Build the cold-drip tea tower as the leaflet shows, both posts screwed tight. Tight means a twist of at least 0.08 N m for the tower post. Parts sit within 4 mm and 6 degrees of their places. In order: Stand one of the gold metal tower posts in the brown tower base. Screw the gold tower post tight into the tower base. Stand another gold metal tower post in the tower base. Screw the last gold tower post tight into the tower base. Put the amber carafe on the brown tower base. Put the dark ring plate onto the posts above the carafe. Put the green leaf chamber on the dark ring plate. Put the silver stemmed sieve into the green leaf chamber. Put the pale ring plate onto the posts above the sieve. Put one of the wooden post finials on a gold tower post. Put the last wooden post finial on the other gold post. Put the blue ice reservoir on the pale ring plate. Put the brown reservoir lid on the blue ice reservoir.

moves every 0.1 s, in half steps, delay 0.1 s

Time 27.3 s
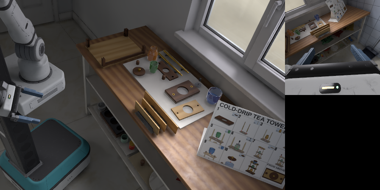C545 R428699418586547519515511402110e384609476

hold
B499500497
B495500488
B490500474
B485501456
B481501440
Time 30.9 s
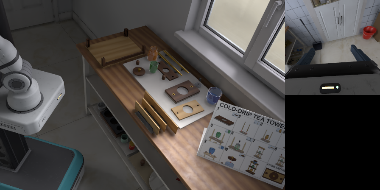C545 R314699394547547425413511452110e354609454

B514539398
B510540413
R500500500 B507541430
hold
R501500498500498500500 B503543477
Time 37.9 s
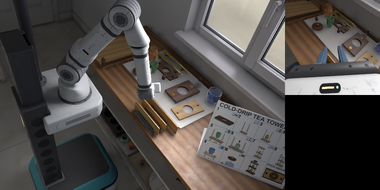C545 R541741511517556581597475497031e499620469

R547526607494476498500
R547524607494476498500
R547524607494478498500
R547524605496478498500
R547526607496478498500
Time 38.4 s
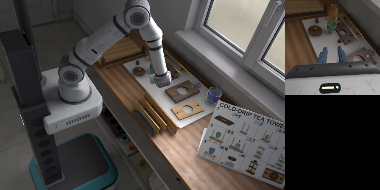C545 R552748538501561579595474518031e510627486

R547526605496478498500
R543524603494480498500
R541522593496482498500
R532516573496486498500
R521510549498490498500
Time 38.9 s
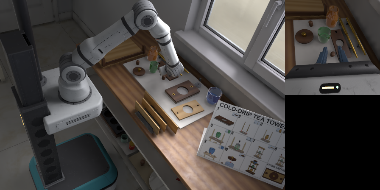C545 R562754563488564576589474537031e519638503

R511502524
R504500508
hold
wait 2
R506502510500498500500
R513504526498494500500
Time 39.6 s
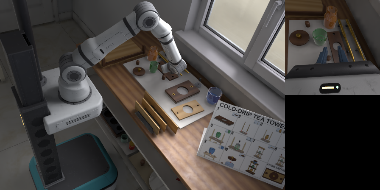C545 R564755568486565575588473540031e520642507

R521510549498492498500
R528512569498490498500
R534516583498488498500
R539518591496486500500
R539520595496488500500
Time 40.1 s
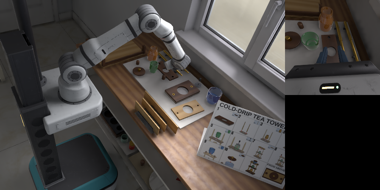C545 R570757581481566573584473546031e523649515

R539518595498490498500
R535516591500492498500
R532514581500494498500
R524512561500496498500
R515508540500498498500
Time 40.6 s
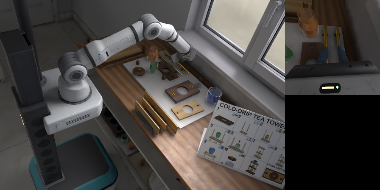C545 R579762603474568569580474555031e527667527

R508502518
R502498506500500500500
hold
hold
R500500500
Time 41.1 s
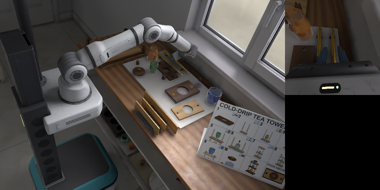C545 R581763609474568568579474556031e528672530

R500504502
R500512506
R500524512
R500536518
R503542520500502500500
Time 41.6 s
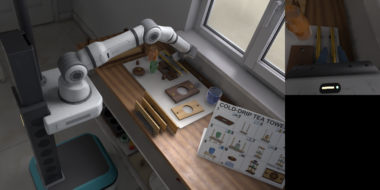C545 R581766610474568568579474556031e528675531

R502540518
R502530514
R502518508
R502510504
hold
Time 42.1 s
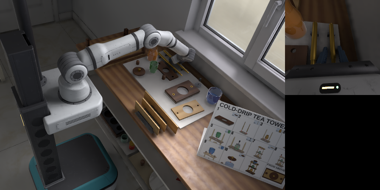C545 R581774614474568568579474555031e529683534

hold
hold
hold
R498498500500500500470
hold
hold
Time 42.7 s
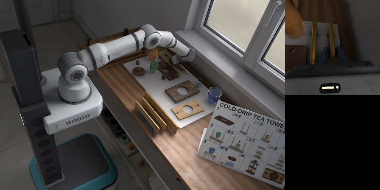C545 R581774614474568568579474555024e529684534

R500500500
hold
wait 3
R500494500
R498488498
R494472494500498498500
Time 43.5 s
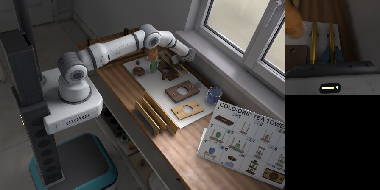C545 R581774614474568568579474555015e529683534

R488460488500496496500
R486452482498492490500
R485450476498488484500
R491452470495482476500
R495456464495478470500
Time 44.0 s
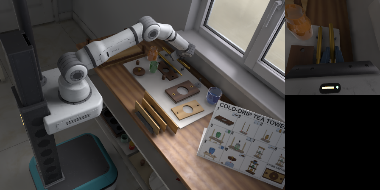C545 R578764610476571566573468560015e527672532

R497460460495476468500
R497462456495476468500
R497466450495476468500
R497470448495476466500
R496474444493476466500
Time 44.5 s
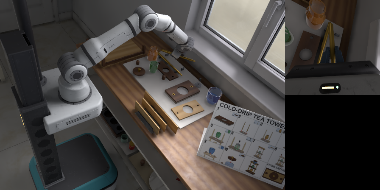C545 R578755600485579559549454574015e522656528

R496474442493476468500
R498476440495476468500
R498480438495476468500
R496482436495476468500
R496482436493476468500
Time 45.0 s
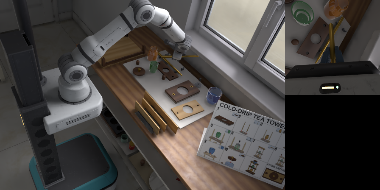C545 R577749585496584554518448583015e516642521

R498482436493476468500
R500484436495476468500
R500486438495476468500
R500488436495476468500
R500488438495476466500
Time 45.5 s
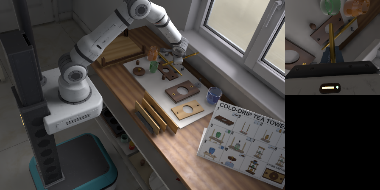C545 R577745569510586551485451586015e510632513

R500490436495476466500
R500490438495476468500
R500492438493476468500
R502494440493476468500
R502496438495476466500
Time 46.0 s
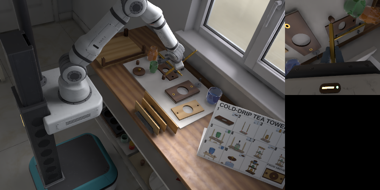C545 R578743553523583551456463582015e505626504

R502498438495476466500
R500500438495476466500
R500504438493474468500
R500506438493474468500
R500508438495476468500
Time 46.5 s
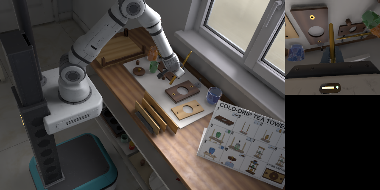C545 R578743538535577553432482571015e504623496

R500508442495480470500
R499506456495484476500
R499504470496488484500
R500502486498494492500
hold
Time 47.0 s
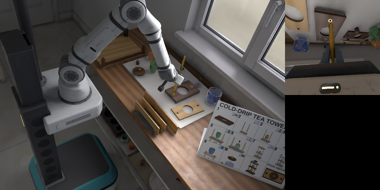C545 R578745527543571556420500560015e506624489

hold
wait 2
R498500500
R498502500502500498500
R498504500
R498510500
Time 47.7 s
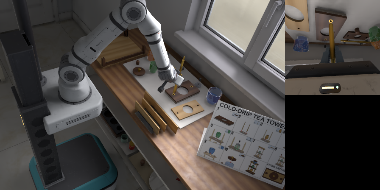C545 R578745526543570557420500560015e506624489

R498514502
R500514502
R500512500
R500508498
hold
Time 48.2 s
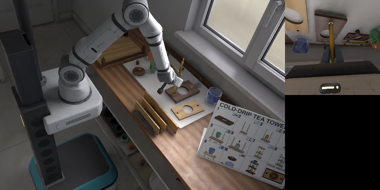C545 R578749527543570557420500560015e508626489

R500502500
hold
hold
R500502500500500500521
hold
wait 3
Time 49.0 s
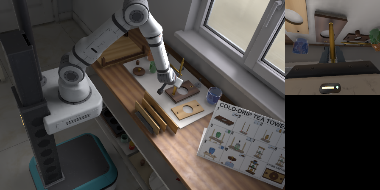C545 R578749527543570557420500560025e509626489

hold
R500496500
R500484500498500502500
R500464502
R500432504496498504500
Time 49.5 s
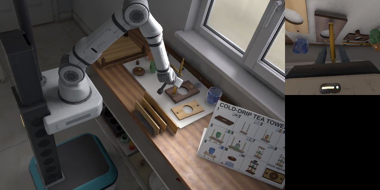C545 R578748527543570557420500560036e508625489

R500408504494498506500
R502396504490498506500
R502402504488500508500
R500426504484500512500
R500452500480500517500
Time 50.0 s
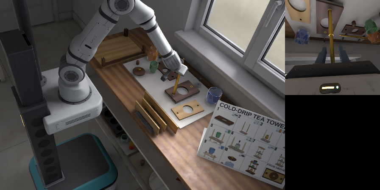C545 R578727528539576553419500559036e493615489

R500478500477500521500
R500492498473500521500
R498500498469500523500
R498500496467500525500
R498500494467502525500
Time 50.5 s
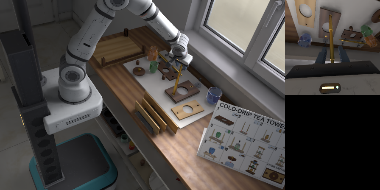C545 R578721528525590535419499559036e489613492

R498500494467502525500
R498496494467500523500
R498496494469500521500
R500496494476500517500
R500496496484496512500
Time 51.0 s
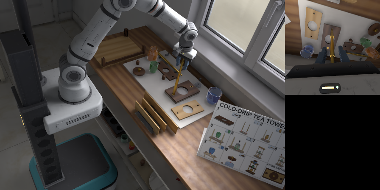C545 R577720526506600508420500560036e496618499

R498498498490466506500
R498500500496438502500
R498500500500448500500
R500498500500476500500
hold
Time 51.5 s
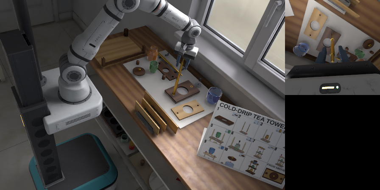C545 R577720526500600500406500534036e498620501

R500500500
hold
hold
R500500500502500500464
hold
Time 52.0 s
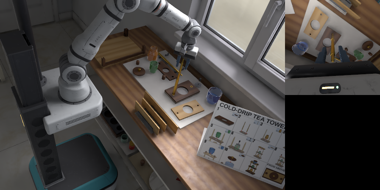C545 R577720526500600500405500532036e498620501

hold
hold
hold
hold
hold
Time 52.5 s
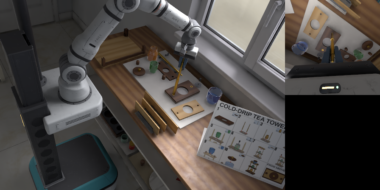C545 R577720526500600501405500532012e498620500

R500498500
R500498500500508500500
R500500500500544500500
R500500500500582500500
R500502500500606500500
R498502500500610500500
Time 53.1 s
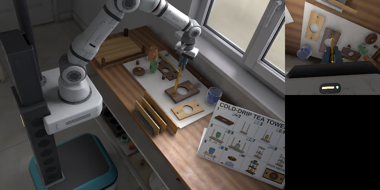C545 R577720526500600501418500557012e498620501

R498502500500612500500
R498502500500612500500
R498502500500612500500
R498502500500612500500
R498502502502612500500
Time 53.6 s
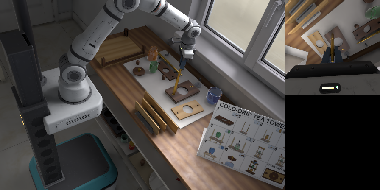C545 R577720526500600500499500600012e498619501

R498502502502612500500
R500502502502612500500
R500502502502612500500
R500502502502612500500
R500502502502612500500
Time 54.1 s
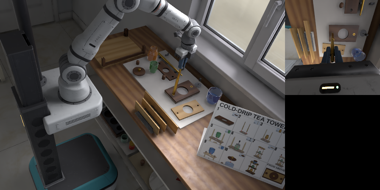C545 R577720526500600500582500558012e498620501

R500502502502612500500
R500502502502612500500
R500502502502612500500
R502502502502612498500
R502502502502612498500
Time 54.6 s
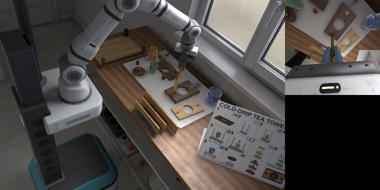C545 R577720526500600500594500466012e498620501

R502502502502604498500
R502502502502568498500
hold
R502502502500506500500
hold
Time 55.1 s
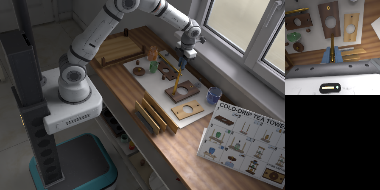C545 R577720526500600500551500414012e498620501

hold
hold
R502502500500498500510
hold
hold
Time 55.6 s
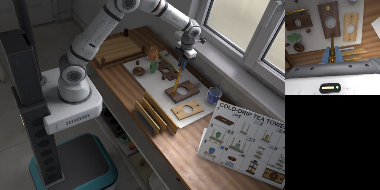C545 R577720526500600500550500414018e498620501

hold
R498500500500476500500
R500500500500432500500
R500498500500394500500
R500498500500380500500
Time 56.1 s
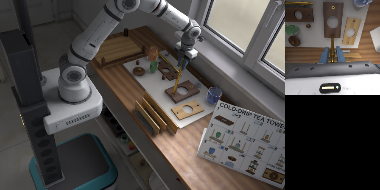C545 R577721526500600500573500432022e498620501

R500498500500378500500
R500498500500380500500
R500498500500380500500
R500500500500380500500
R500500500500378500500
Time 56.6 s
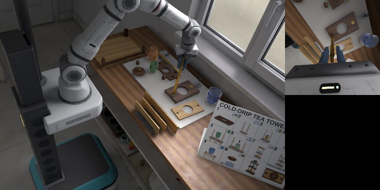C545 R577720526500600500596500529022e498620501

R500500500500378500500
R498500498500378500500
R498500498500380500500
R500500500500380500500
R500500500500380500500
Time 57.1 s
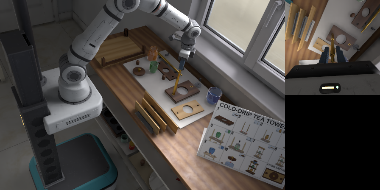C545 R577720526500600500523500597022e498620501

R500500500500378500500
R500498500500378498500
R500498500500378498500
R500500500498380500500
R500500500498380500500
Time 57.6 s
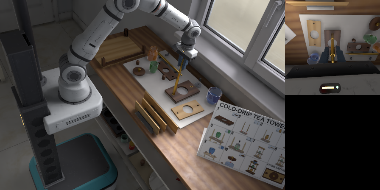C545 R577720526500600501428500569022e498619500

R500500500500378500500
R498500500500378500500
R498500498500380500500
R500500500500380498500
R500498500500380498500
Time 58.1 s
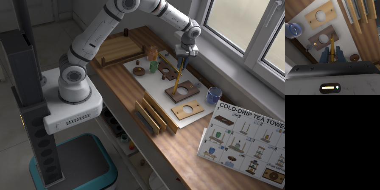C545 R577720526500600500404500473022e498620501

R500498500498378500500
R500500500498378500500
R500500500500378500500
R500500500500380500500
R500498500500404500500
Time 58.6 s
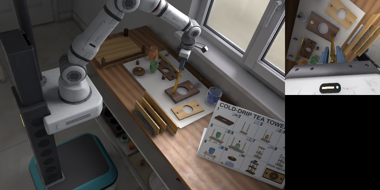C545 R577720526500600500476500403022e498620501

R500500500500448500500
hold
hold
hold
R500500500500500500479
hold
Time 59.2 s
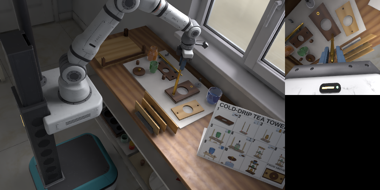C545 R577720526500600500508500400022e498620501

hold
hold
hold
hold
R500500500500508500500
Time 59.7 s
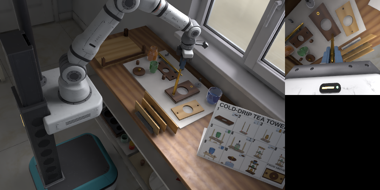C545 R577720526500600500509500400012e498620501

R500500500500546500500
R500500500500590500500
R500502500500616500500
R500502500500620500500
R500502500502620500500
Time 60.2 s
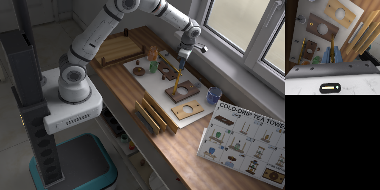C545 R577720526500600500450500413012e498620501

R500502500502622500500
R500502500502622500500
R500502500500622500500
R500502500502620500500
R500502500502620500500
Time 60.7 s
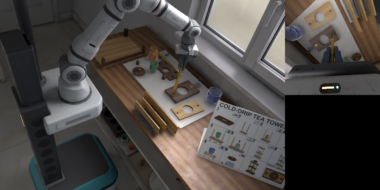C545 R577720526500600500400500500012e498620501

R500502500502622500500
R500502502500622500500
R500502500500622500500
R502502500502620500500
R502502500502620500500
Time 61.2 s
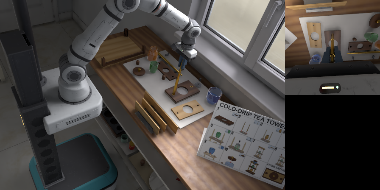C545 R577720526500600500449500586012e498620501

R502502500500622500500
R500502500500622498500
R500502500500622498500
R502502500500620500500
R502502500502620500500
